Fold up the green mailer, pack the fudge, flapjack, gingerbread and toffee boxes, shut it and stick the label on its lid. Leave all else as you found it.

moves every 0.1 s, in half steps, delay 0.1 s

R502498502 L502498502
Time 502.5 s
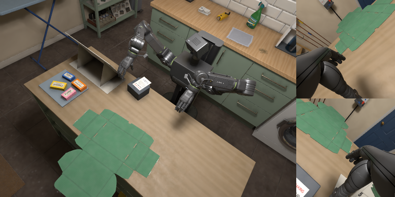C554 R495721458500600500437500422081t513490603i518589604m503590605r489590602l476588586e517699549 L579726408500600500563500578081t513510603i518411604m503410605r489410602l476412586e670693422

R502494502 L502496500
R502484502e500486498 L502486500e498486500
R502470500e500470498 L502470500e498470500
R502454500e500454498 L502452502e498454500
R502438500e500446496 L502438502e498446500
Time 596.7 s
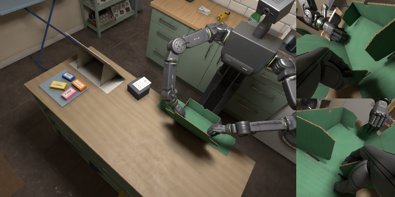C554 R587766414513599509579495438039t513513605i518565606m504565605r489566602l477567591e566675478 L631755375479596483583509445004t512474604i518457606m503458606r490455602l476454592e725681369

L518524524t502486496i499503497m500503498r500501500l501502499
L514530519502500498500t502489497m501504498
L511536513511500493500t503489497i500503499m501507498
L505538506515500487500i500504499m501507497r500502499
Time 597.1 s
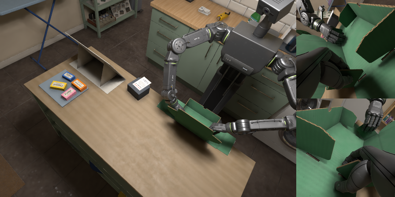C554 R587766414513599509579495439038t512514605i518565606m504565605r489566602l477567591e567675478 L633758378477596481583509445000t511469604i517458604m503457605r489455602l477454592e725682370

L502540502517500485500e474524504
L498542500517500485500e470524504
L498540498519502486500
L498530498524506482500
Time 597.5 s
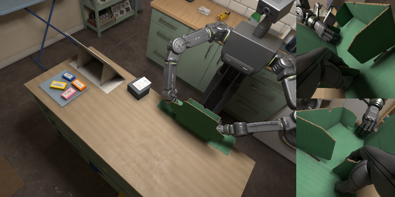C554 R587766414513599509579495439038t512514605i518565606m504565605r489566602l477567591e566675478 L633764379485598490583507445000t511470604i517459604m504458605r489456602l477455592e721685370

Rt502503500 L498520496528512478500t504489496i500502499l499501500
L498510496532516477500
L498506496534516479500
Rt501503499 L498504500527512484500t501492498i500503499m500501500l501501500
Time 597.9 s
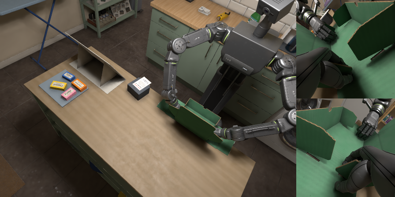C554 R587766414513599509579495439038t513514605i518565606m504565605r489566602l477567591e567675478 L633766379497600505581506441000t513466603i518458604m504461604r489456601l476456592e715690371

Rt501503499
hold
Rt501502500 Lt501491497m500502499
hold
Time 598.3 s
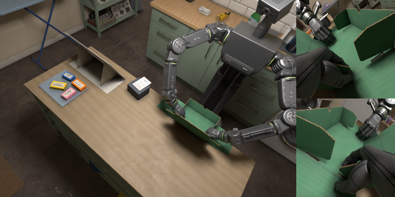C554 R587766414513599509579495439037t513515604i518565606m504565605r489566602l477567591e567676478 L633766379502599513578507438000t513466603i518458604m504461605r489457601l477456592e713691372

Li499504498
R502500502498500502500t500501500 Lt501494498i499502499m500500499r500498501l499498500
R502490502494502505500e490496519 Lt500505500i500492501m500489501r500491501l499492501
R500478502485504511500e483484531 Lt500516501i500485501m499479502r500484501l498481501
R496468498479508514500t500499500e478480544 L502506502t500520501i500482501m500479501r500482500l500480500
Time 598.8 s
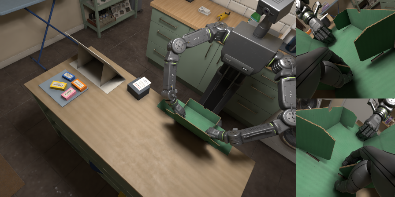C554 R587765414512599507579495438037t513515604i518565606m504565605r489566602l477567591e565675480 L633766379502599513578507438000t513468603i517455605m503456605r489452602l477452592e713691372

R494462496474508518500e480468543 Lt500517501i500483500m500487500
R493462493472510520500 Lt500511500m501490499r500492500l501493499
R491462493472510520500t500499500 Lt500509500
R491462493472510520500 Lt500508500m500496500
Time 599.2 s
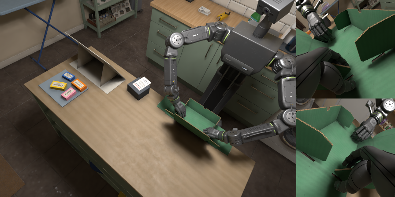C554 R585760413501600493576494435038t513514604i518565606m504565605r489566602l477567591e562669487 L633766379502599513578507438034t513483604i518436605m503437605r489436602l477434592e712690372

R493466493476508518500 Lm500499500l500499500
R494474496481506514500 Lt499507500
R496484498 Lt499506501
R498492500494502505500
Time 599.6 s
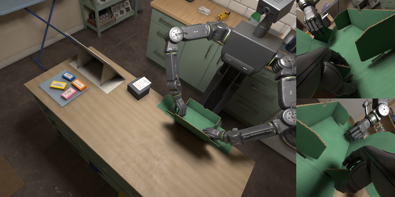C554 R584755412491598480574493433038t513514604i518565606m504565605r489566602l477567591e561665490 L633766379502599513578507438040t513487604i518435605m504434605r489435602l477433592e712690372

hold
hold
hold
hold
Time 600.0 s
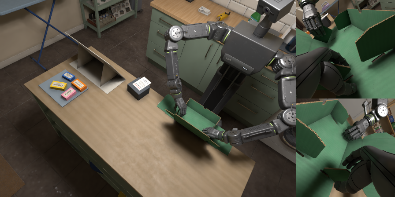C554 R583754411489597479573493432038t513514604i518565606m504565605r489566602l477567591e561664490 L633766379502599513579506438040t513487604i518435605m504434605r489435602l477433592e712690372

hold
hold
R502500498 Lt500504500
hold
R502500498 Lt499504501
R502500498
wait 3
Rt500504500i500493499m500495500r500495500l500494500 Lt500504500
R500498498
Rt500504500i500494500m500495500r500495500l500494500
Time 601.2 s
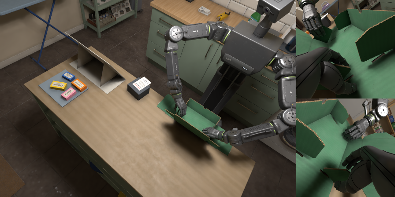C554 R583754411489597479573493432032t513516604i518560605m504562605r489562602l477563591e561665490 L633766379503599513579506438040t513487605i518435605m504434605r489435602l477433592e712690372

Rt500504500i500496500m500495500r500494500l500495500
Ri500496500m500495500r500495500l500495500
Rt499503500i500495500m500495500r500494500l500495500
Rt499503500i500495500m500495500r500494500l500495500
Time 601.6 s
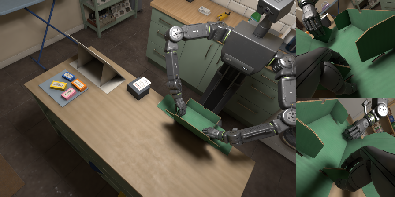C554 R583754411489597479573493432022t513520604i518555605m504556605r489556602l477557592e561665490 L633766379503599513579506438040t513487605i518435605m504434605r489435602l477433592e712690372

Rt500504500i500495500m500495500r500494500l500495500 Lt499503500
Rt500504500i500495500m500495500r500494500l500495500
Rt500504500i500495500m500495500r500494500l500495500
Rt500504500i500495500m500495500r500494500l500495500
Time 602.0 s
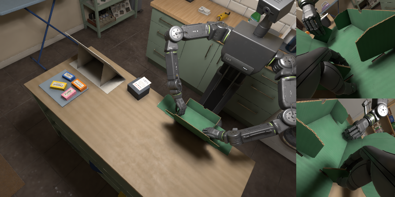C554 R583754411489597479573493432012t513524604i518549605m504550605r489549603l477551592e561665490 L633766379503599513579506438040t513487605i518435605m504434605r489435602l477433592e712690372

Rt500504500i500495500m500495500r500494500l500495500
Rt500504500i500495500m500495500r500495500l500495500 L504508502498500504500
Rt500505500i500496500m500495500r500498499 L504508502496498506500
Rt500504499i500498499m500500499r500497499l501495500 L506510504487496511500
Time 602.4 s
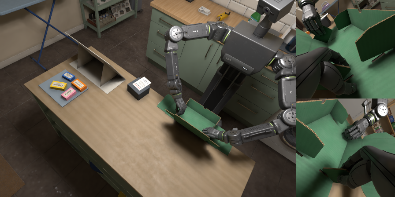C554 R583754411489597479574493433004t513527605i518543606m504544606r489545603l476545592e561665490 L633766379501599512579506439040t513487605i518435605m504434605r489435602l477433592e713690372

R502500502t501508498i500497498m500500499 L508510505479494516500
R507506509498500502500t501511496i499496497m500499498r501497499 L507512507472492522500
R513510515496500504500i500498498m500499499r501496498 L507512507472492524500
R518518522494500505500t502513496i500496498m500496499 L505512506478494520500
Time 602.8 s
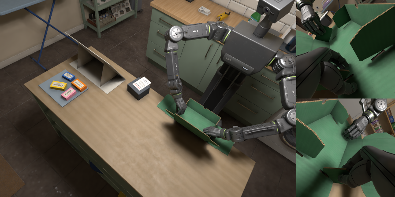C554 R584754412488597477574493433000t512529604i517540605m504543604r489545603l475542592e561665490 L633766379492600498581505441039t513486604i518435605m504434605r489435602l477433592e718688371

R520524526 L503512506485496515500
R516534523502500498500r501497499l503499499
R511540517511500491500m500499500r501498499l505498499
R503544508515500487500i499498499
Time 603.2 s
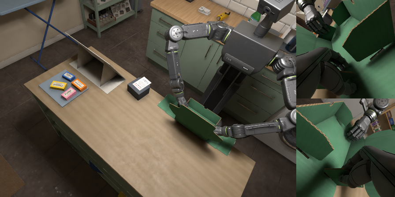C554 R587758415488596477574493433000t511528604i518538604m503541604r490543602l477544592e561666491 L633766379487599491581506442039t511486604i518435605m504434605r489435602l477433592e720687371

R500542502517500485500t504514496r500499500l501498499
R498544500519500486500 Lt502503501
R496542500519500488500
R496536498521496486500t504513496m500499499l498498500
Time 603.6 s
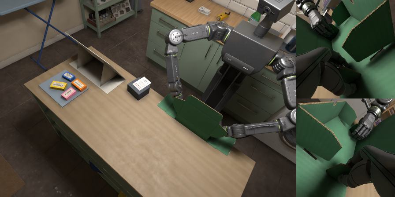C554 R587763415495599486574494433000t512529604i517539604m503542605r489544603l478544592e562671489 L633766379487599491581506442040t511487604i518435605m504434605r489435602l477433592e720687371

R496526498524492482500 Lt503503501
R494518498528488478500
R494512498528486476500l497498499
R496510498522488482500 Lt503503501
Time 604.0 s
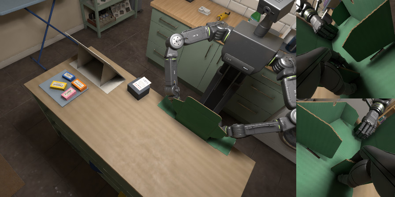C554 R587766415505600499578495437000t512529604i517539604m503542604r490543603l478543592e564675484 L633766379487599491581506442040t511487604i518435605m504434605r489435602l477433592e720687371

R498508498l496499500 L502512500
Lt504503501
Rr500498499l495500500
Lt504503501
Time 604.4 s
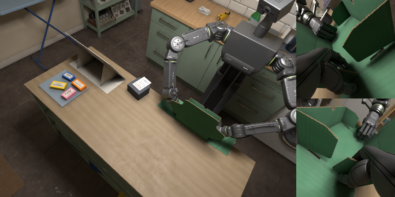C554 R587766415510599504580495440000t513529604i517540605m503542604r490542602l477542592e565677482 L633766379486599491581506442039t512486605i518435605m504434605r489435602l477433592e720687371

hold
hold
hold
L502510500t505510500i500494500m500494500r500494500l500494500
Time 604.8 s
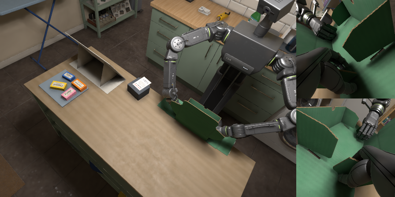C554 R587766415510599504580495440000t513529604i517540605m503542604r489542602l477542592e565677482 L633766379487599491581506442039t512486605i518435605m504434605r489435602l477433592e720687371

L502508500t505517499i500489500m500489500r500488500l500491499
Rm500498500l498498500 L502504500t505525498i500484500m500484500r500484500l500488497
Rt500509497i500496499l503498500 L504496500506500500500t505532494i500483499m500483500r500485500l500488496e502500498
L506482500512500497500t505538489i500483497m500482498r500482497l500487494e500496496
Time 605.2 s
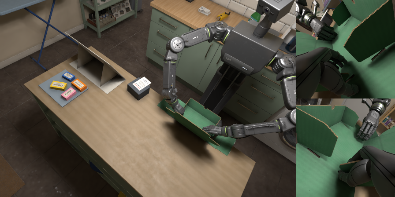C554 R587766415510599504579495439000t514534603i517539604m503541604r490541602l474543592e565677482 L633766379487599491581506442073t515504604i518418605m504419605r489419603l477420590e721687371

Rt500509497m500498499 L504462502518502495500t502528486i500483494m500483495r500485496l500486492e502492496
L505440506514500495500t497512492i500483491m500484492r500482491l500486489e511474493
L507426509508498501500t496505494i500483489m500482488r500481487l498483484
L509418511498494506500t499503496i500487490
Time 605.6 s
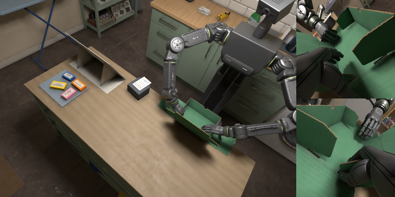C554 R587766415510599505579495439000t513534603i517541605m503540604r490541602l477542592e565677482 L634758380489599499582509443081t515530592i518397596m503398597r489397594l477403579e723683370

L511414511491494511500t499502497m500492493
L515420507491494511500t498501498l499497496
L520432506493498511500t497500499m500499499
L522442504497500510500t499500499
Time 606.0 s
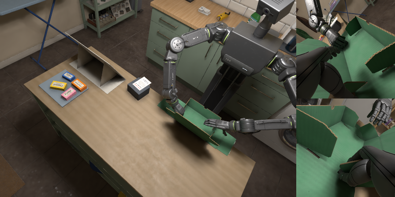C554 R587766415510599505579495439000t513534603i517541605m503540604r490541602l477542592e565677482 L636745380483598494583511445081t513531589i518390590m503390591r489389588l475396571e730676369

L524448502497500510500
L524448500497500510500e540478507
L530452498495496508500
L559472491486484503500
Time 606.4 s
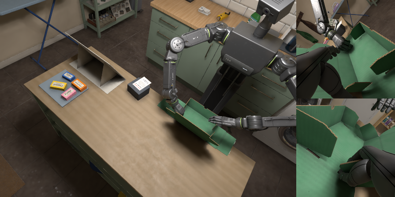C554 R587766415510599505579495439000t513534603i517541605m503540604r490541602l477542592e565677482 L640737380478597492582514445081t513531589i518390590m503389591r489389588l475396572e737672370

L594492482476468500500
L621510474468454497500
L631518475464448495500
L625536490462446495500
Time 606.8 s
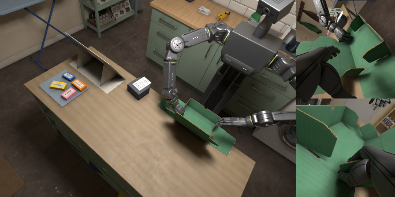C554 R587766415510599505579495439000t512534603i517541605m503540604r490541602l477542592e565677482 L657737375482595473592506462081t513531589i518390590m503389591r489389588l475396571e754670377

L614552507464446497500
L602570526479446508500
L595582542496446524500
L592592554511448535500
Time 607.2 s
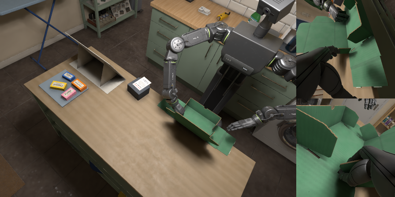C554 R587766415510599505579495439000t513534603i517541605m503540604r490541602l477542592e565677482 L675747377491590457599505491081t513531589i518390590m503389591r489389588l474396571e767672386

L591598560519452542500
L591600562523454544500
L585602561523456544500
L564606551517470538500
